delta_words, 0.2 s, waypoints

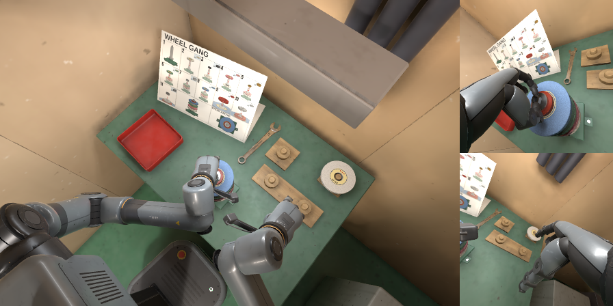R 110 766 94, 0 100 1, 72 -1 69, 71, tips 17 -13 122, 29 105 124, 6 44 75, -13 40 66. L -71 888 245, 0 100 1, -2 1 -100, 6, tips 17 -31 106, 25 -62 108, 6 -45 63, -14 -43 56. Base. Camera 1076, -2 94 34, 100 2 0

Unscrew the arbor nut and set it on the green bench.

R left 2 up 1 tipaway 0 close 1t500500500i500500500m500500500r500500500 L left 1 down 1 cw 16 open 2t500502500i500498500m500500500r500501501 B500500500
